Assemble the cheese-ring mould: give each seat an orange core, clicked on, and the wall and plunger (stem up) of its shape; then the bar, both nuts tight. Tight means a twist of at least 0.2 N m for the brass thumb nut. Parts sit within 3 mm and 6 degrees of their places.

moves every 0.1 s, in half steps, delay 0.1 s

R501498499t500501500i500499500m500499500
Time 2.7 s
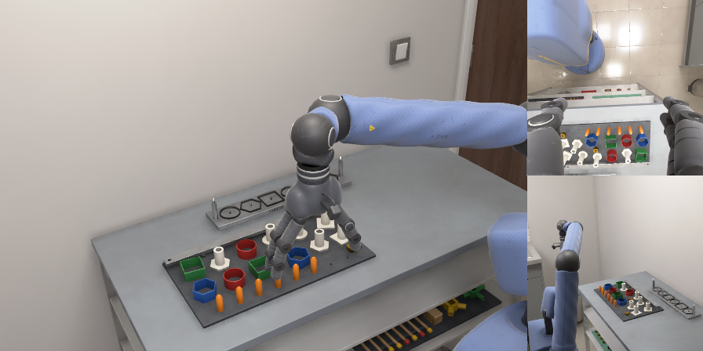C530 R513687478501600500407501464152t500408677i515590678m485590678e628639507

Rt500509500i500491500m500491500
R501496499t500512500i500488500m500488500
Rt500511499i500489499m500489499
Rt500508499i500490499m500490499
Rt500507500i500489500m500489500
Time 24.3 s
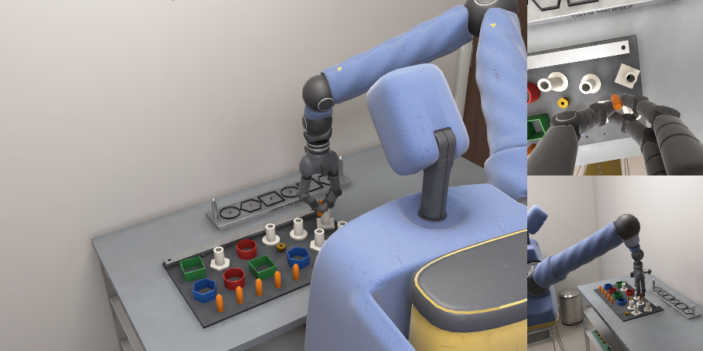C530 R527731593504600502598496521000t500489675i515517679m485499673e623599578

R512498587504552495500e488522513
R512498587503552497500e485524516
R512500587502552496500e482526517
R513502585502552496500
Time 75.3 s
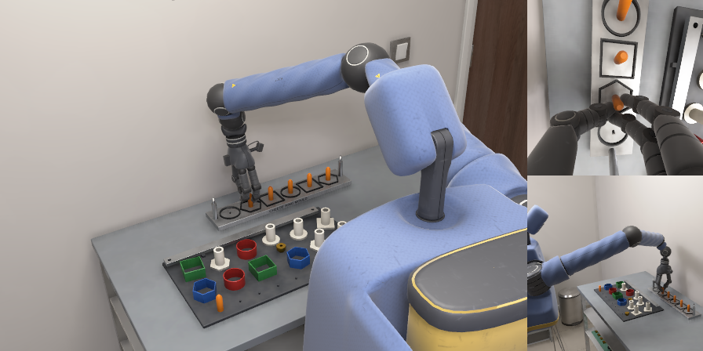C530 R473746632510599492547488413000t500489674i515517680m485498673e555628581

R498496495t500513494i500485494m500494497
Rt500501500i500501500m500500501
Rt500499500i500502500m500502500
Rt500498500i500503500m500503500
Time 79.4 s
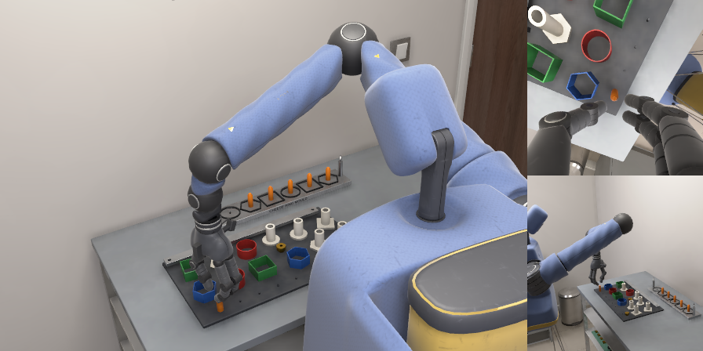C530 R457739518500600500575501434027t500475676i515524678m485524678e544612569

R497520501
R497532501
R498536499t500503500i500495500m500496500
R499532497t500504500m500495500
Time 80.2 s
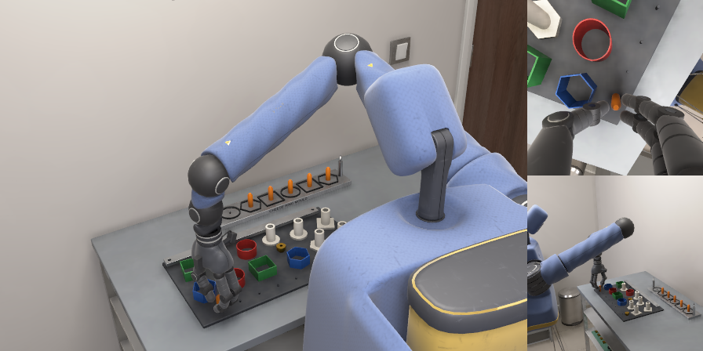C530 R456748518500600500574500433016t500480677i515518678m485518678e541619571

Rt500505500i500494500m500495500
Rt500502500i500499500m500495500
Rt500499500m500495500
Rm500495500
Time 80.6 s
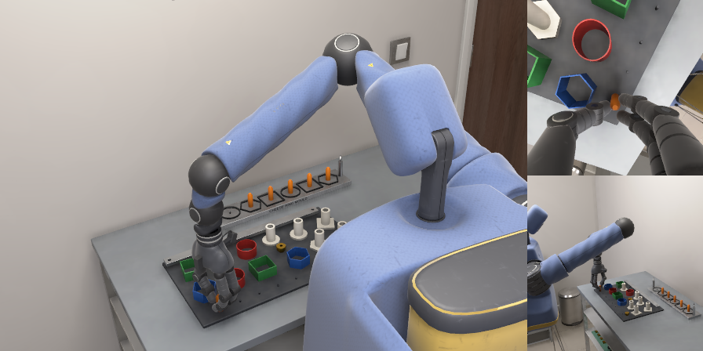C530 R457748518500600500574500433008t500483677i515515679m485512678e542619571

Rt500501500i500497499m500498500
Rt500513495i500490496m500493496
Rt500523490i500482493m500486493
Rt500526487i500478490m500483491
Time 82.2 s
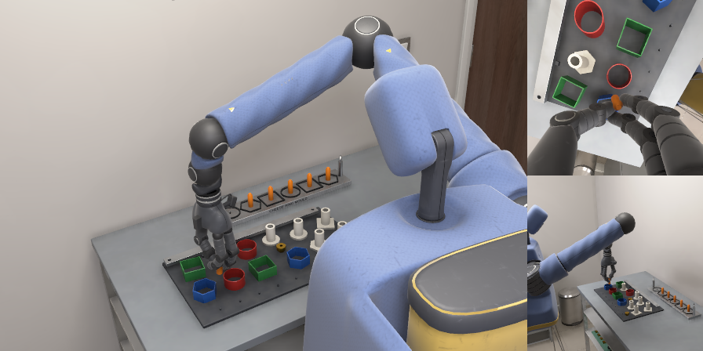C530 R457732542501600499570499428000t500488675i515516679m485498673e555610573

R501482604501510498500
R501482604501510498500i500469485m500490494e516496504
R499484603501510498500
R500482601501510498500
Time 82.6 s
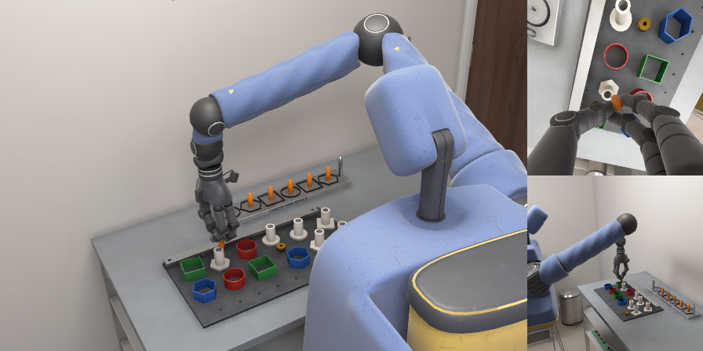C530 R457729565502600498565497424000t500488675i515516679m485498673e560609575

R502484602501510498500
R501482604501510498500
R502484602501510498500
R499484603501510498500e481506494
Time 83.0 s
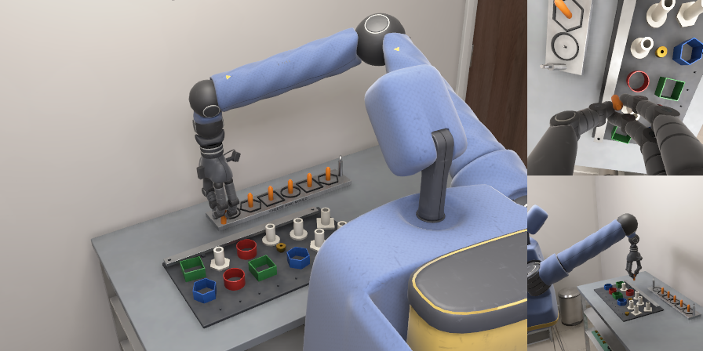C530 R457726585503600497559495420000t500488675i515516679m485498673e560610575

R500486601501510498500
R501486600503508499500
R502492596503508499500
R501502589501508498500
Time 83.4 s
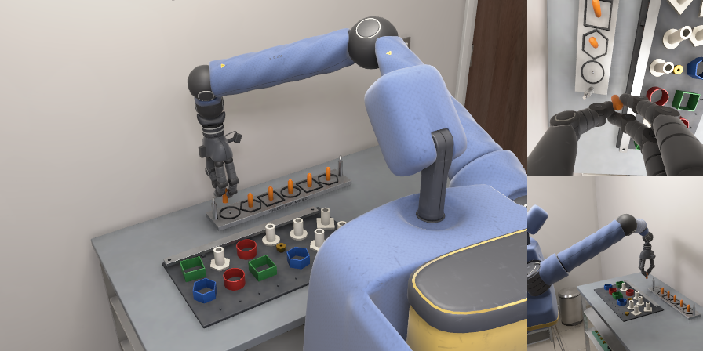C530 R458723610504600495553494415000t500488675i515516679m485498673e554612574

R499526562501506498500
R498550536503504499500
R498568514503504499500t500523488i500468484
R499572502502504501500
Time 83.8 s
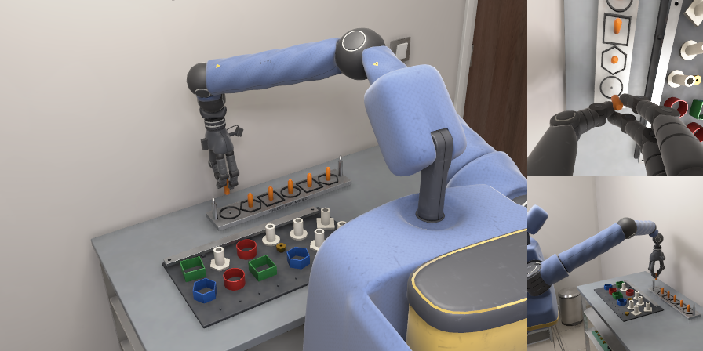C530 R458730623505600495549493413000t500488675i515516679m485498673e549621576

R499558497
R500538496502502501500
R500516496
hold
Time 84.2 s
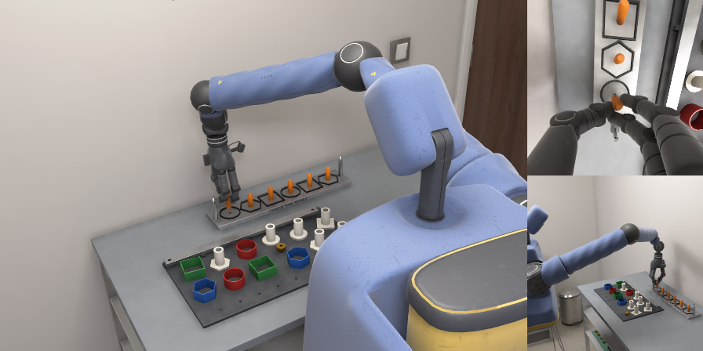C530 R457742623505600495547493412000t500488675i515516679m485498673e549627578

hold
hold
R499500497498500495500
R498504499496500488500
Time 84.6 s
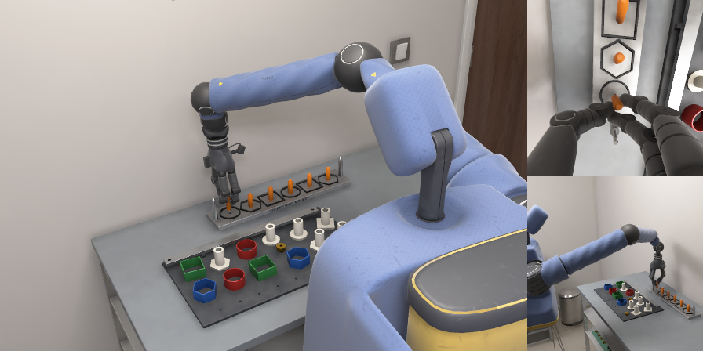C530 R458742623505600495547493412000t500488675i515516679m485498673e550627578

R494504500496500488500
R496500498
R501500498
R503504497
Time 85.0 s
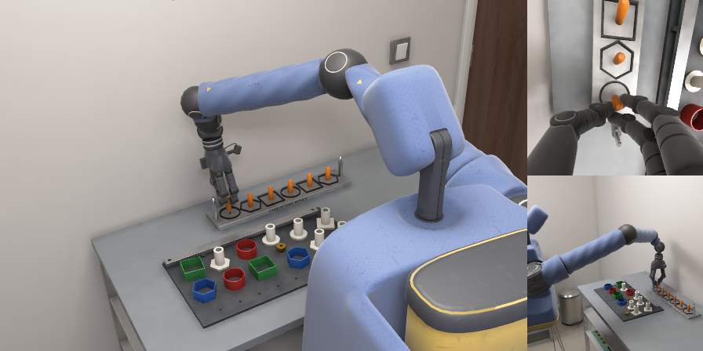C530 R457743624511599493547488412000t500488675i515516679m485498673e541629574

R501508498
R499510497
R499510497
R500510496t500522489i500467483
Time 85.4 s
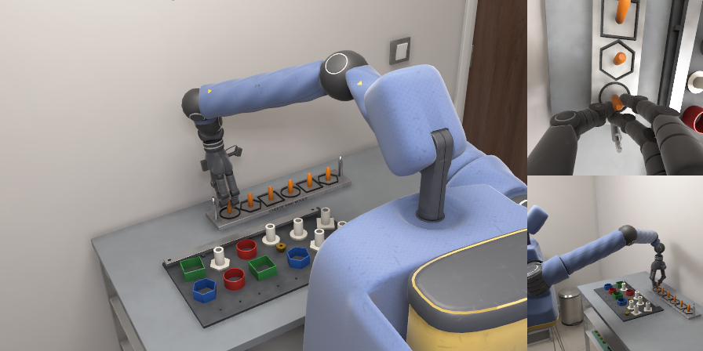C530 R457745624511599493547488412000t500488675i515516679m485498673e541630575

R502510496
R499510497
R499516497
R499520497
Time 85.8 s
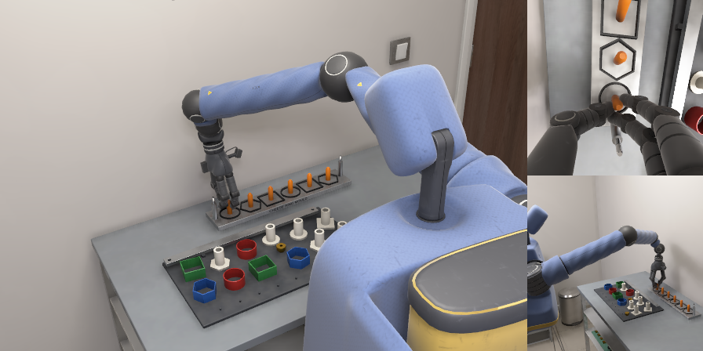C530 R457746624511599493547489412000t500489675i515516679m485498673e540631575

R499522497
R500526496t500525486i500472488
R500528496
hold
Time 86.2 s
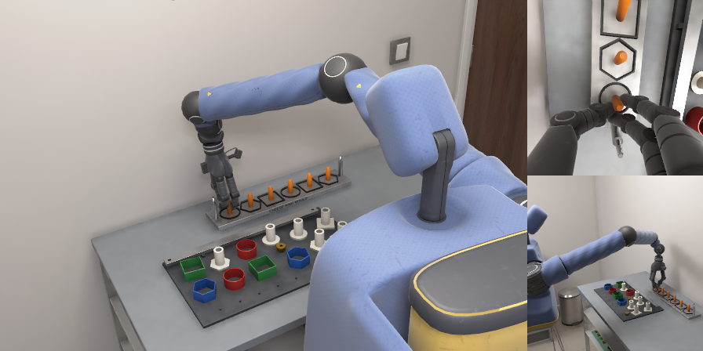C530 R457747624511599493547489412000t500490674i515517679m485498673e539632574

hold
hold
R502508494e499502502
R502492494
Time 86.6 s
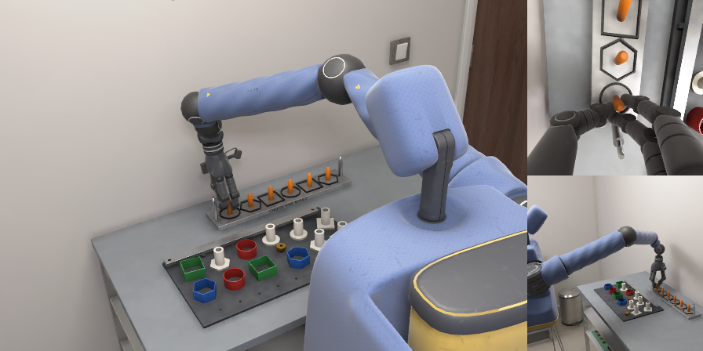C530 R457747624512599493547488412000t500490673i515517679m485499673e539632574

R500492494
hold
hold
R500492496
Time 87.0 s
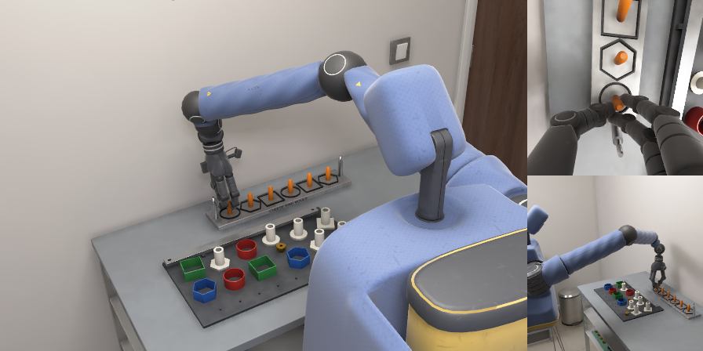C530 R457746624511599493547488412000t500489674i515517680m485498673e540630574

hold
R500492496
hold
hold
R500494496t500513494i500485495m500495498
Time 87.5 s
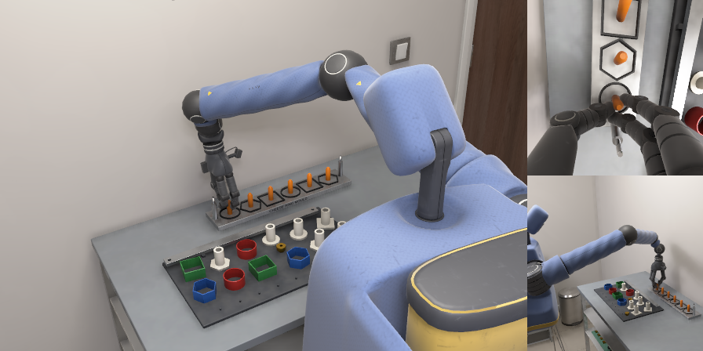C530 R457746624511599493547488412000t500489674i515517680m485498673e541630574

Rt500501500i500499500m500499500
Rt500499500i500501500m500501500
Rt500498500i500503500m500503500
Rt500497499i500504499m500504500
Rt500492500i500507499m500514502
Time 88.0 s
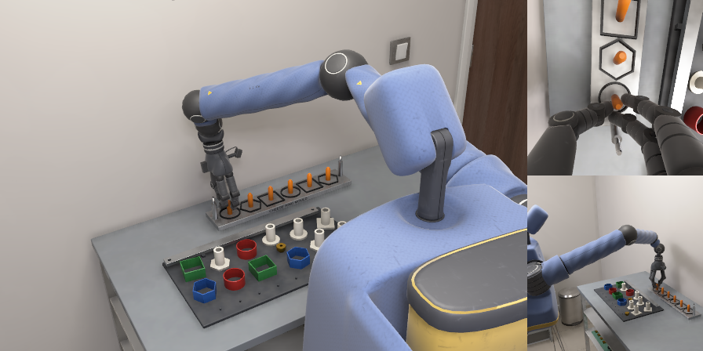C530 R457746624511599493547489412002t500486675i515519680m485500673e541630574

R501498498t500487501i500506499m500519504
R501496498t500490501i500504499m500518504
R499482497t500496501i500501499m500512503
R499464497m500507501
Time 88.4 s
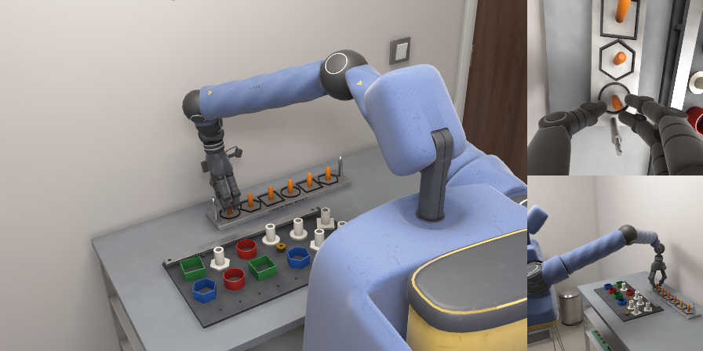C530 R458745624511599493547488412025t500474676i515525679m485518677e541630574

R499440497500504500500m500504501
R502426494502510501500t500496501i500504500m500507501e500460485
R511430483502514501500t500487500i500512500m500514501e518456492
R524444469501516503500t500481500i500518500m500519500e540450501
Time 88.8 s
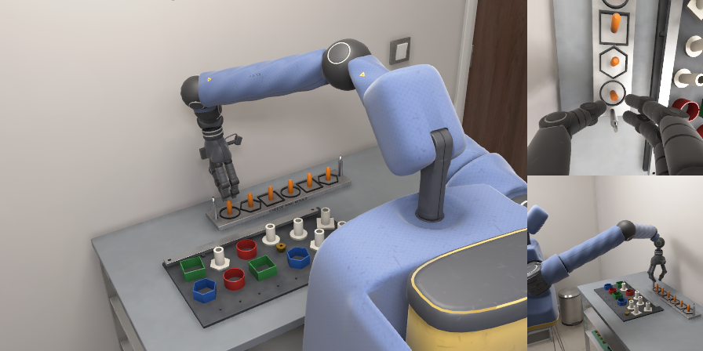C530 R458731622510599493541490409035t500470677i515529678m485528678e544619572

R542470450501520503500e572452514
R558490431501522503500e596466528
R565502420501526503500e610488538
R568504417500530504500e610500538
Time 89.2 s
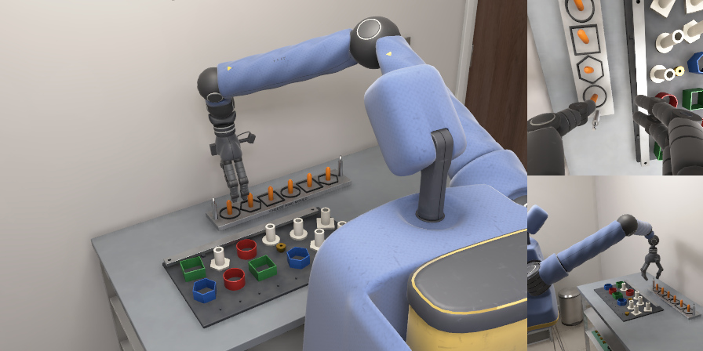C530 R469728610507600494526493404064t500456677i515543678m485543678e564611577

R567506415501532503500
R567506415503532503500
R567508415503532503500
R567508415501532503500e583512519
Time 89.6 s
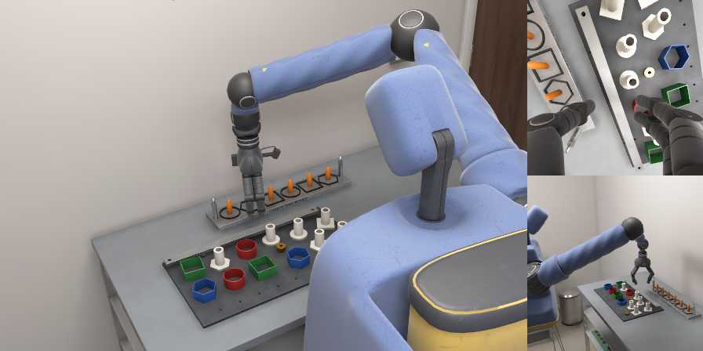C530 R482729594503600496506496400065t500456677i515543678m485543678e582611582

R567508415502532501500e574510515
R566508417502530501500e568512513
R566510417502528501500e565510509
R563510418500524500500e556510505
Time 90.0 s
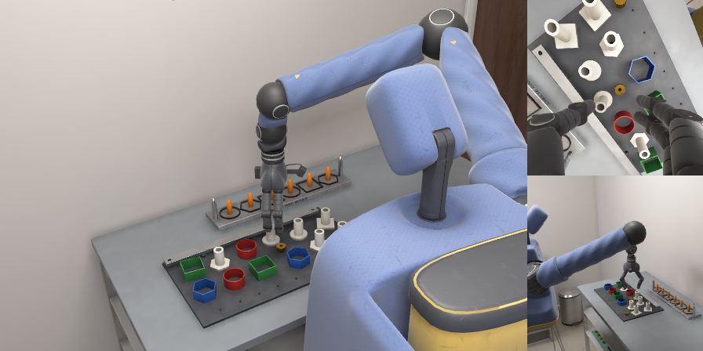C530 R499732575500600499480499402065t500456677i515543678m485543678e602612585

R556508426500520500500e545510505
R548510440500516500500e535512505
R528518462
R512522481499504497500
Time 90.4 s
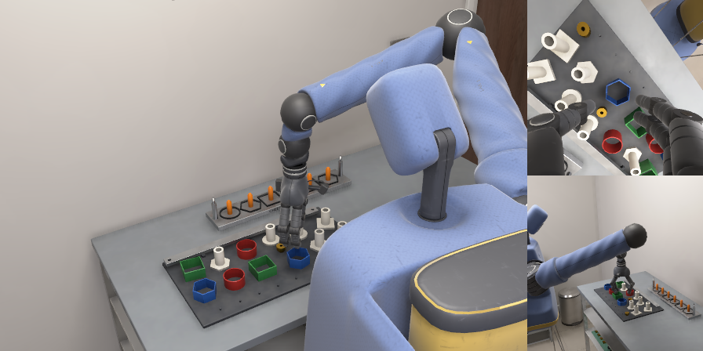C530 R509735562499600501469500405065t500456677i515543678m485543678e610614586

R503514493
R500504496
hold
hold
R494512498
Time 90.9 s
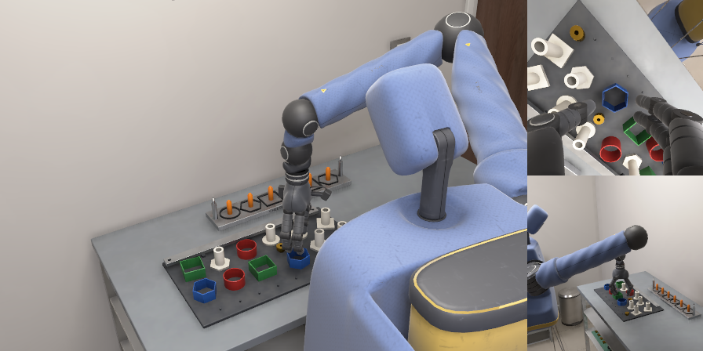C530 R510737562500600500468500405065t500456677i515543678m485543678e609615587

R492528499500498500500
R494546500
R498554499t500504500i500495500m500496500
R499548497t500505500m500495500e493534512
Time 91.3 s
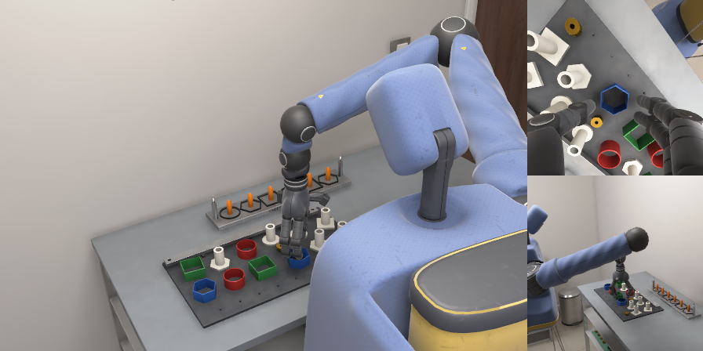C530 R509742562500600500469500405065t500456677i515543678m485543678e607619588

R499530497t500505500i500495500e497520507
R499514497t500505500i500494500m500495500e500514504
Rt500505500i500494500m500495500e504506501
R499498497t500501500i500499500m500495500
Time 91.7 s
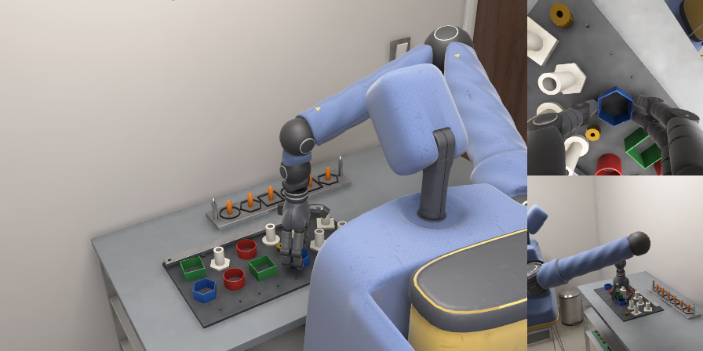C530 R509751562500600500469500405054t500461677i515537678m485538678e605624590

Rt500503499i500498499m500499500
Rt500507498i500495498m500497499
Rt500511497i500492498m500494498
hold
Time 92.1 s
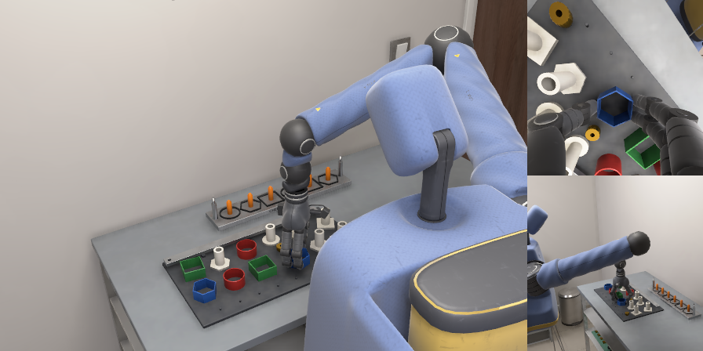C530 R509750562500600500469500405053t500462676i515537678m485537678e605623590

Rt500510498i500492499m500493499
R499496497
R499482497
R500464500
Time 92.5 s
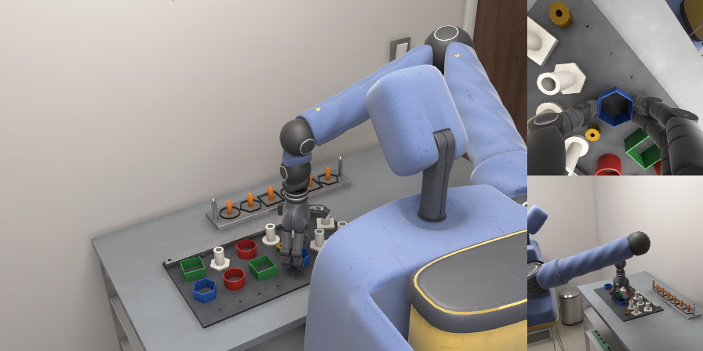C530 R509750562500600500469500405051t500463676i515536678m485537678e605623590

R500440504500496500500
R505424515500490500500
R513430542500488500500e541460484
R522450569500486500500e548472487
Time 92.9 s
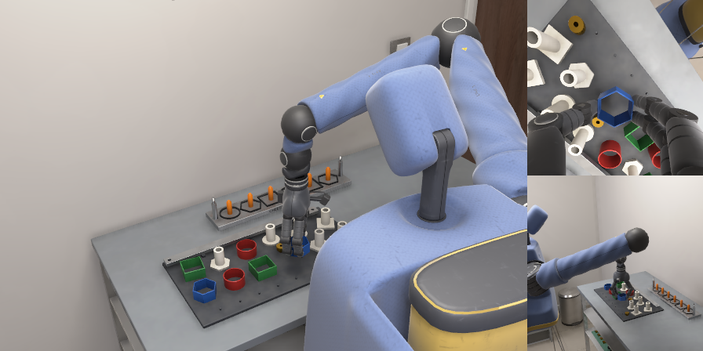C530 R510737565499600500474500404051t500463676i515536678m485537678e611615587

R526470590500482500500e546490493
R530484603500480500500e545500496
R533488606500478500500e540502497
R534488607502476501500e534502496
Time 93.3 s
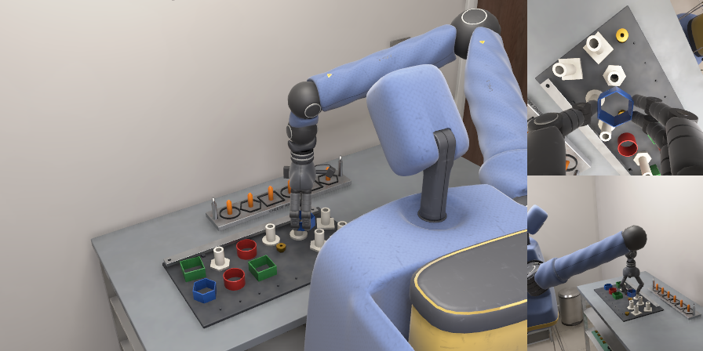C530 R516732585499600499487499401051t500463676i515536678m485537678e621613585

R533488606502476501500e525502497
R533488606502476501500e516500498
R533488606503474499500
R533488606504474500500
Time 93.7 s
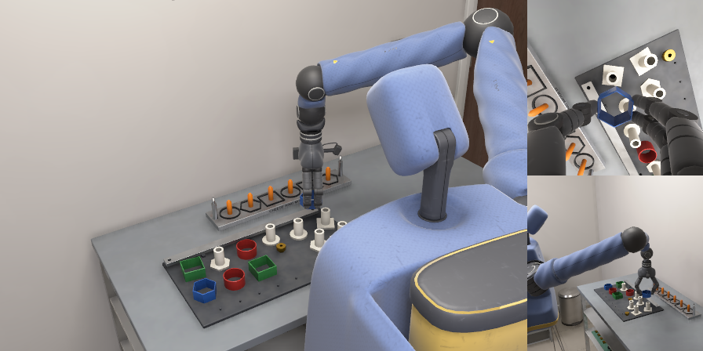C530 R522730606499600498503498400051t500463676i515536678m485537678e625613585

R531488605504476502500
R533488606502476501500e491500501
R533488606503476499500e480498501
R531488605503476499500e473500504
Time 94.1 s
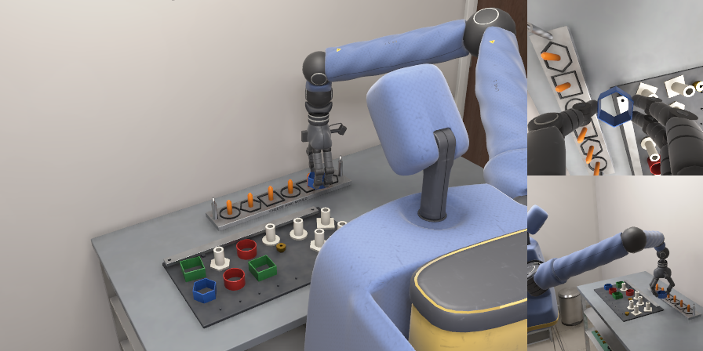C530 R530728632499600498524498403051t500463676i515536678m485537678e625612584

R531488605503478499500
R532488603503480499500
R530492596503482499500
R525496583503484499500
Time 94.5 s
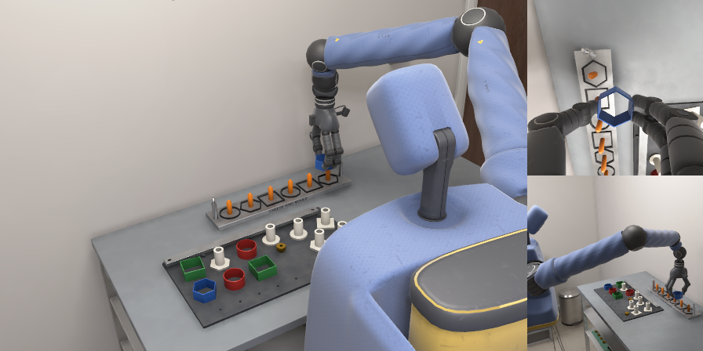C530 R537726655499600497539498408051t500463676i515536678m485537678e617613586

R516516556503488499500
R508536529504492500500
R501542509
R500534500502498501500
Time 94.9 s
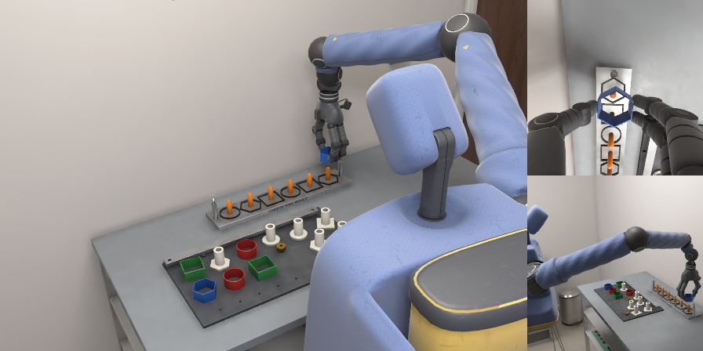C530 R541731667499600498547499412051t500463676i515536678m485537678e614617588

R497518497
hold
hold
hold
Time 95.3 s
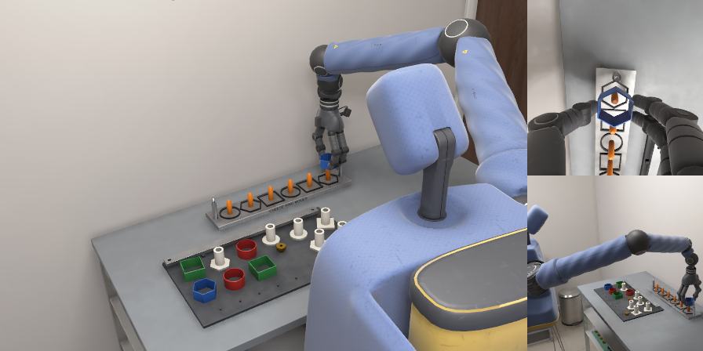C530 R540735667499600498547499412051t500463676i515536678m485537678e614619588

R499510497
R497526497501502498500
R497542497502502496500e487542516
R497548497e488550519
